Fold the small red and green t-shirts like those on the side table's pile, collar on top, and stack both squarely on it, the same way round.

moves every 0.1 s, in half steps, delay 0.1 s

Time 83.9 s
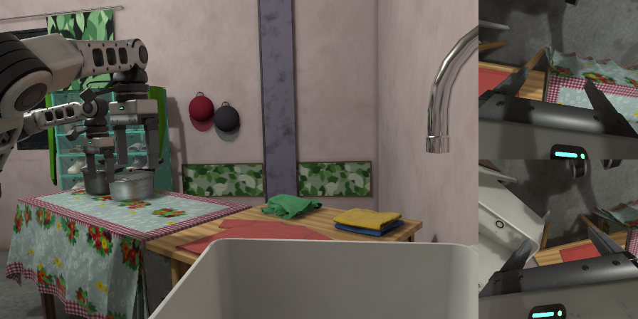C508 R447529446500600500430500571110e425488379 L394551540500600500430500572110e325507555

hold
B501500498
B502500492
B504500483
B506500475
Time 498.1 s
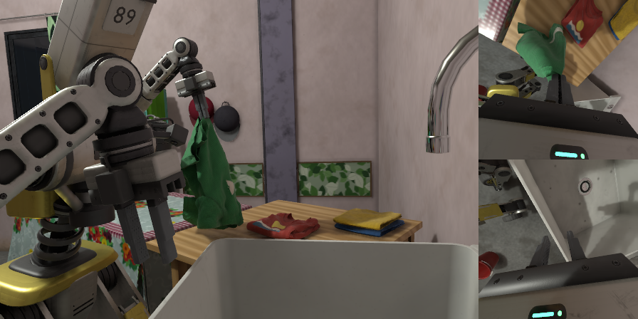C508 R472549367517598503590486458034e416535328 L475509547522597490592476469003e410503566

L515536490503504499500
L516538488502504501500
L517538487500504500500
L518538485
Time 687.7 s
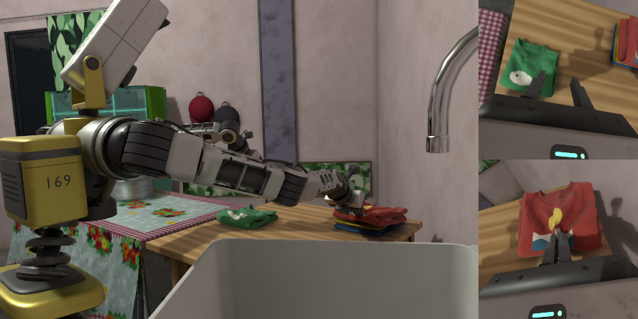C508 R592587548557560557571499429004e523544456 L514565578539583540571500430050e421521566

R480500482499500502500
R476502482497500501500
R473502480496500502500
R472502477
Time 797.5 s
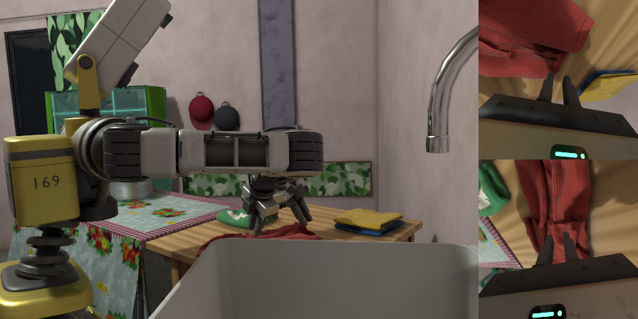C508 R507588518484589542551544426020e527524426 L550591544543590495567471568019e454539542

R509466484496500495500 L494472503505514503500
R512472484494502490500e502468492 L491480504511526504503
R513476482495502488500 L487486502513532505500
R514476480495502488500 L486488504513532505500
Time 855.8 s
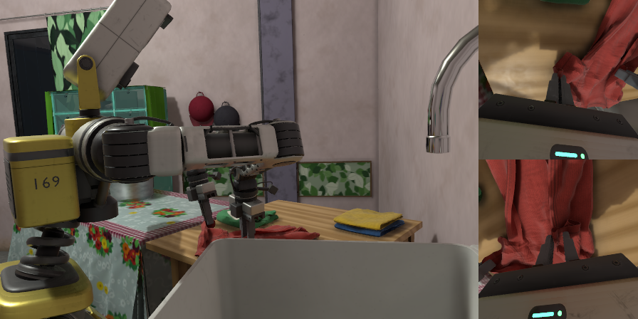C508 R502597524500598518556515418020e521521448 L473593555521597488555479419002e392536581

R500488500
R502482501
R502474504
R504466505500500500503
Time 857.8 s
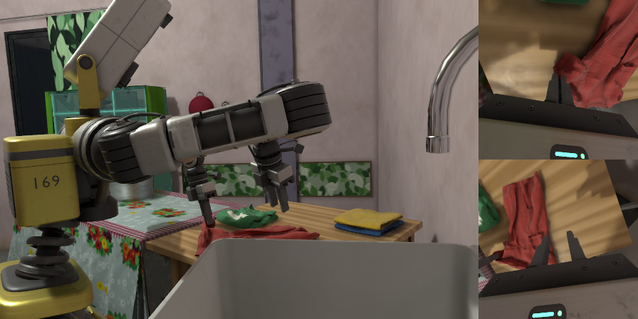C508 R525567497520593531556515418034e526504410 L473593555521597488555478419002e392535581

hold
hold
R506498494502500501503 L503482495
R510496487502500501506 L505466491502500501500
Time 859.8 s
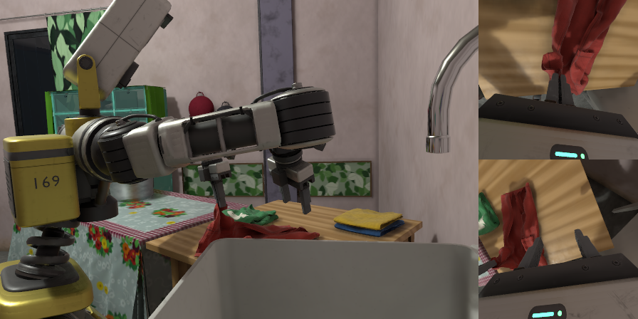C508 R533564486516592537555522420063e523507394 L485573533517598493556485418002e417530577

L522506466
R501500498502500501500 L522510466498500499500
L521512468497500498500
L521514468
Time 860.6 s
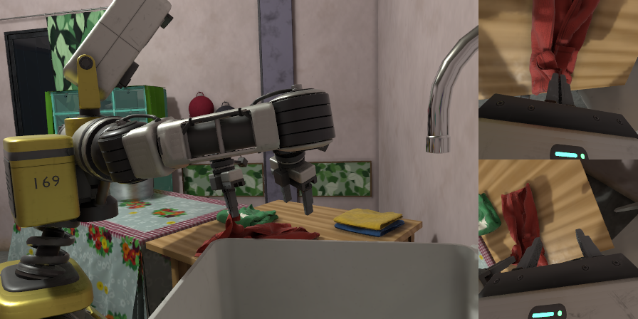C508 R534564485515591538555524420067e523508392 L494578519518598491556482419002e430533570

L522528469498500499500
L520528473498500499500
L512518484
L503506495
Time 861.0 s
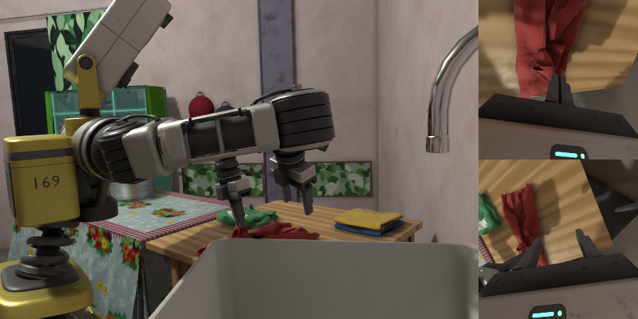C508 R534564485515591538555524420067e523508392 L499584512519598490556481419002e435537565

hold
L500500500
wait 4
L500502500
L501508503
L501516505
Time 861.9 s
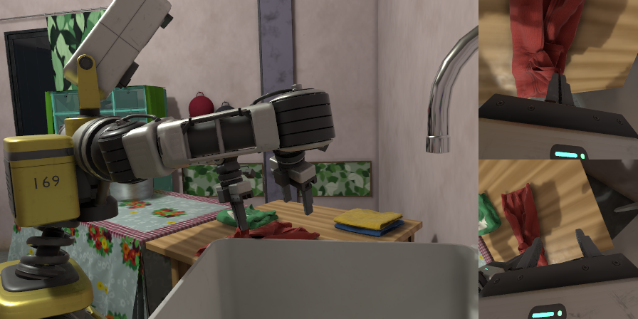C508 R534564485515591538555524420067e523508392 L500585511519598490555481419002e435537565

L503520506
L503520506
L503518506
L501518505
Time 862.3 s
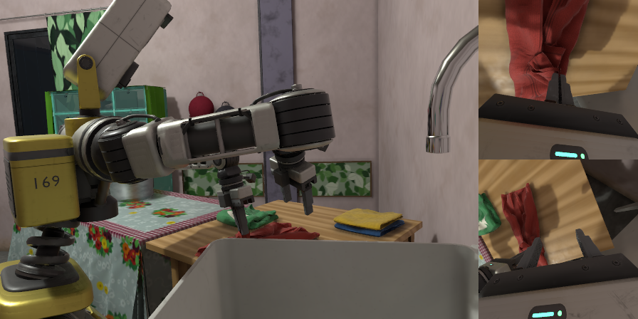C508 R534564485515591538555524420067e523508392 L500589513519598490556481419002e435539565

L502520504
L504520505
L503518506
L501518505
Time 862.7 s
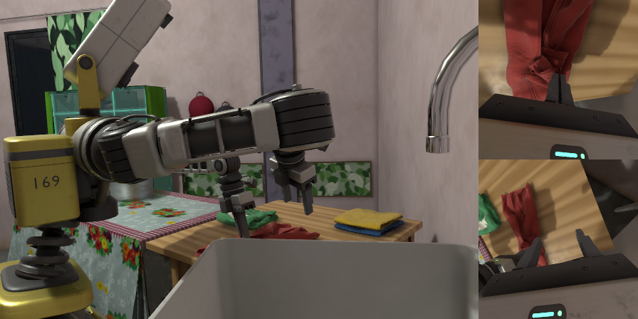C508 R534564485515591538555524420067e523508392 L501593514519598490556481419002e434541565

hold
hold
hold
hold
hold
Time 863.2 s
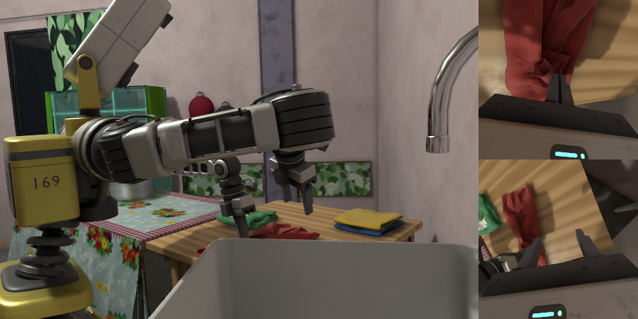C508 R534564485515591538555524420067e523508392 L501596514519598490555481419002e433542565

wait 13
L500502500500500500510
L500500500500500500507
hold
hold
hold
hold
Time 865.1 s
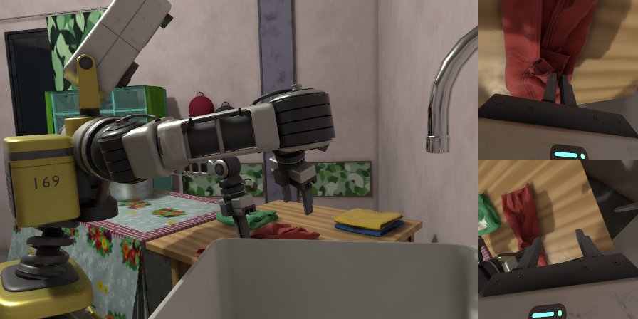C508 R534564485515591538555524420067e523508392 L501595514519598490555481419009e434542565

L501500503498500499510
hold
L500500500500500500500
hold
hold
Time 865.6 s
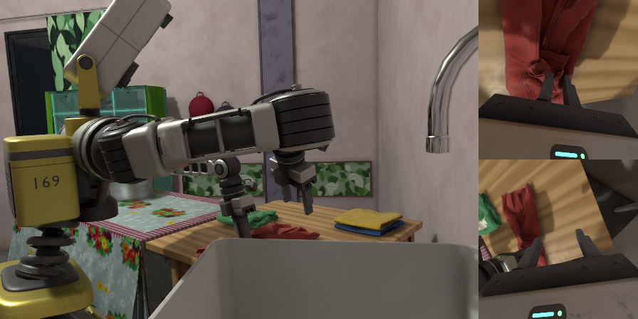C508 R534564485515591538555524420067e523508392 L501595515520597489555480419019e433542565

L499498502
L500494500
L500488500
L500480500500500500503
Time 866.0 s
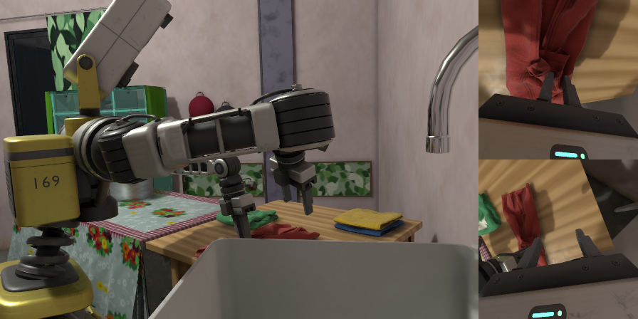C508 R534564485515591538555524420067e523508392 L501595515520597489555480419019e433542565

L498472503
L498466503
L498464503
L497464505500500500508
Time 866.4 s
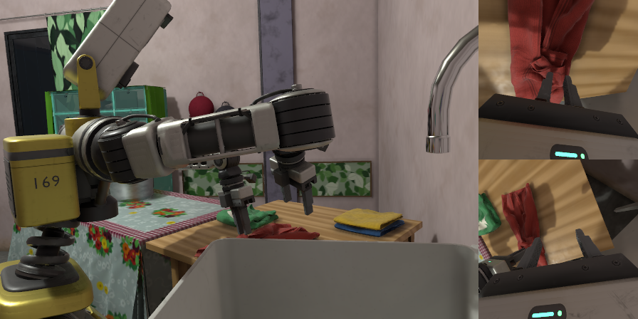C508 R534564485515591538555524420067e523508392 L501588515520597489555480419022e433539566

L494464506503500499500
L492466507506500497507
L489468507509498496500e497474510
L488468509507498495507
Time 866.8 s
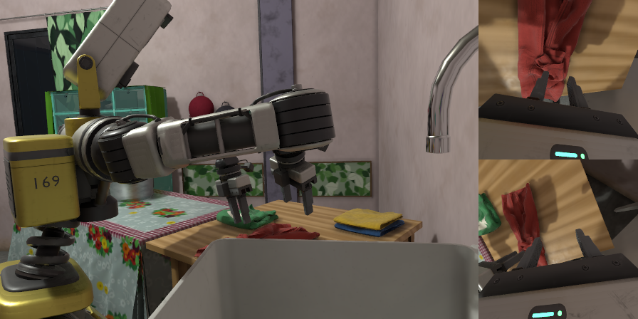C508 R534564485515591538555524420067e523508392 L499581517521597493555482419037e433535567

L483470513507500495500
L479470516509498496508
L475470516509498496500
L474470517509498496507
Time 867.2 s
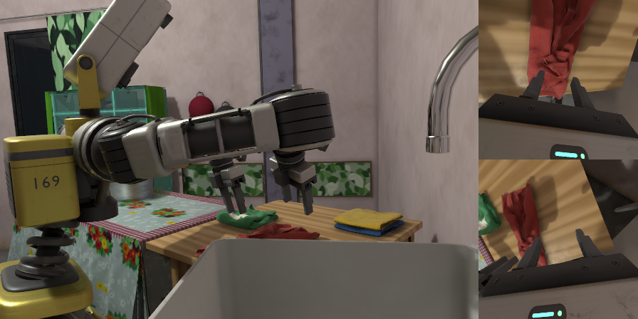C508 R534564485515591538555524420067e523508392 L495574519525597499556485418052e431531570

L470470520509500496500
L468470523509498496507
L466472522507498495500
L464472523507500495500
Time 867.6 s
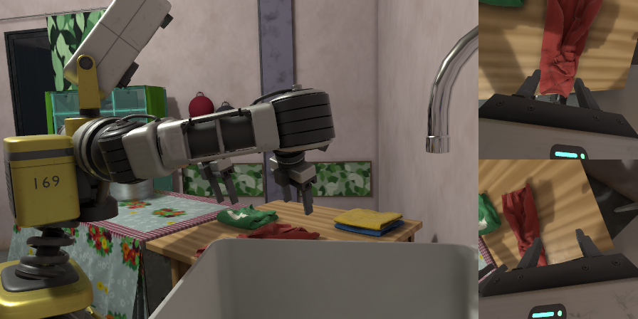C508 R534564485515591538555524420067e523508392 L489567524528596506556488418066e426527573

L474480517505500499500
L489492507
R500500500
hold
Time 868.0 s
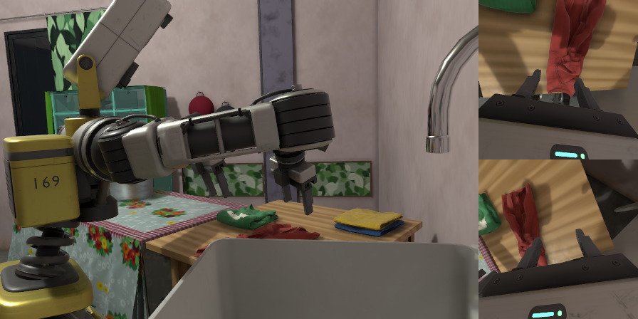C508 R534564485515591538555524420067e523508392 L484564527530595509556490418066e422524576

L501500498500500500497
L500510488500500504500
L498524471498500508496
L497534461497500510500
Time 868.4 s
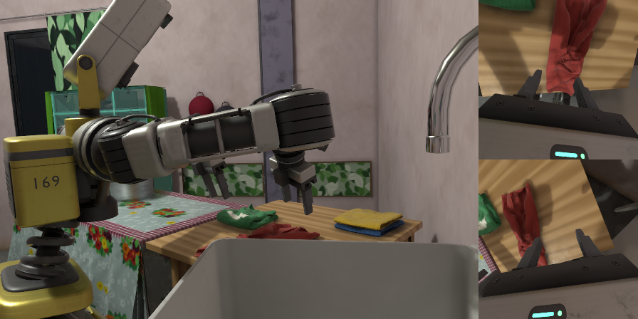C508 R534564485515591538555524420067e523508392 L484565525528596509556491418059e423525575

L497534461498500511496
L498534464497500512500
L498534467497500512497
L499534469497502512500
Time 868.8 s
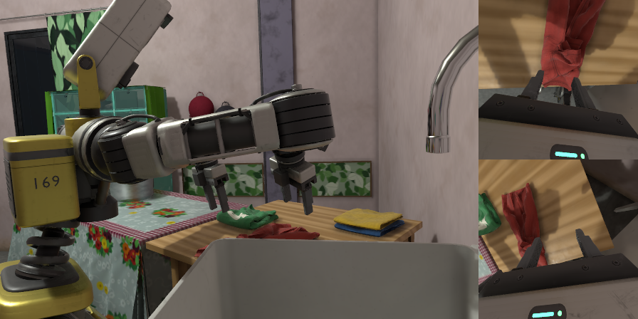C508 R534564485515591538555524420067e523508392 L484573517520598507557494418052e430528571

L498534471496502511496
L500534477497500510500
L499536481498500511496
L499534486497500512500
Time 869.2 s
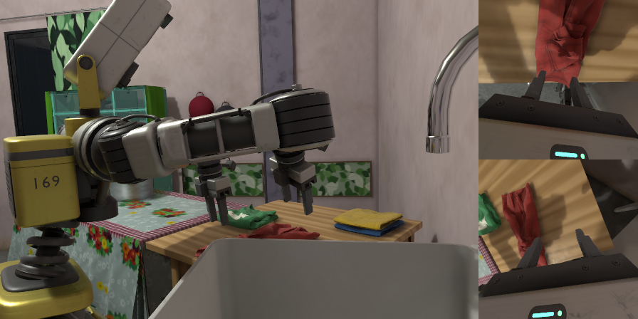C508 R534564485515591538555524420067e523508392 L483580511511599505557498418044e434532567

L499534490496500511500
L499534495498500508500
L499534497
L501536498
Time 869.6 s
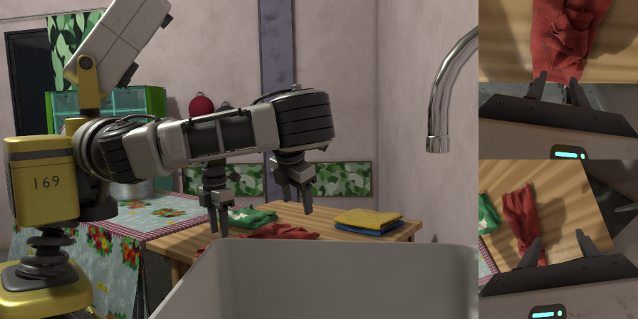C508 R534564485515591538555524420067e523508392 L483588509504600503557500418044e437536564

L500536500
L500534500
L500534500
L500536500
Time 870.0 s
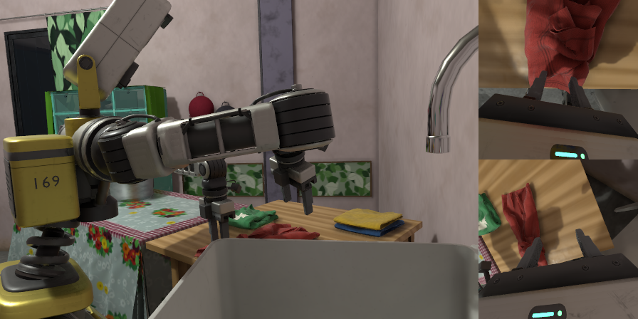C508 R534564485515591538555524420067e523508392 L483596509504600503557500418044e436540564

L500536500
L499524497
L498510499
L500502500
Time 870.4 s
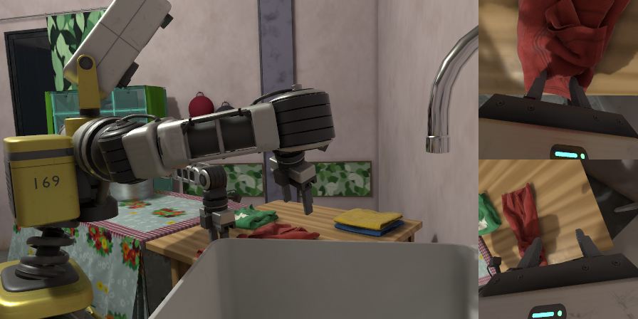C508 R534564485515591538555524420067e523508392 L483602509504600503557500418044e435543563

hold
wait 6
L500500500500500500503
L500502500500500500510
hold
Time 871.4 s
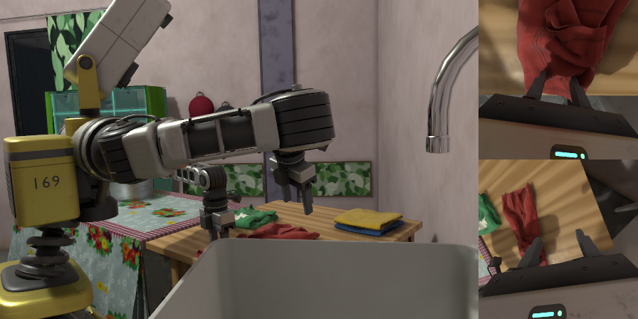C508 R534564485515591538555524420067e523508392 L483602509504600503557500418054e435543563

L500502500500500500508
hold
L500500500500500500508
hold
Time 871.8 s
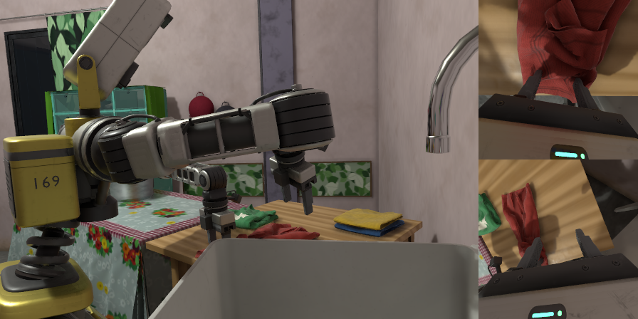C508 R534564485515591538555524420067e523508392 L483602509504600503557500418070e435543563

L500500500500500500507
hold
L499500502500500500508
hold
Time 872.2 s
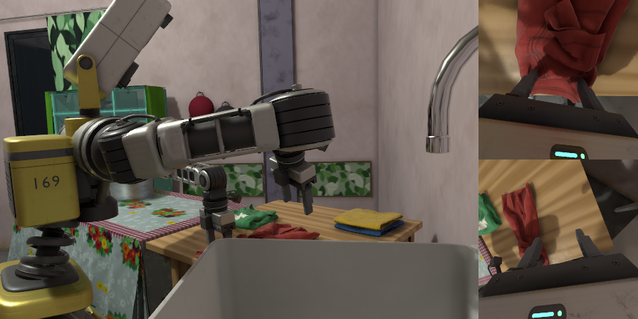C508 R534564485515591538555524420067e523508392 L483602509504600503557500418085e435543563

L500500500500500500508
L500500500
L499500502500500500508
hold
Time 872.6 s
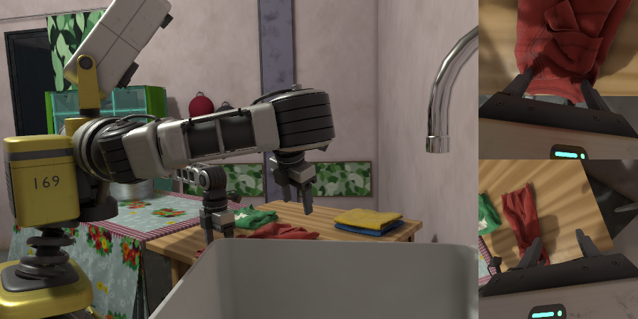C508 R534564485515591538555524420067e523508392 L483602509504600503557500418101e435543563

L499500502500502500507
hold
L500500500500500500500
hold
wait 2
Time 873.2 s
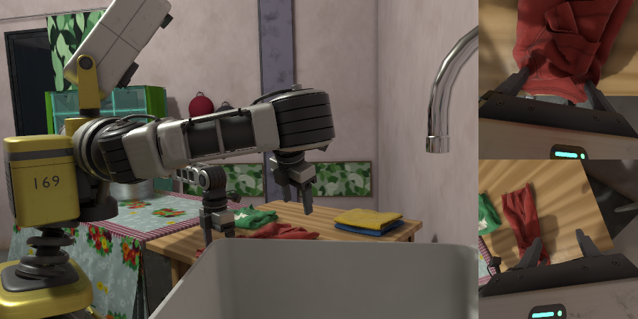C508 R534564485515591538555524420067e523508392 L483602509504600503557500418108e435543563

hold
R497502498499492502497 L500482500
R492502498498484503496 L500462500
R490502497498482503500 L499454502
R489504496498482503500 L499458502
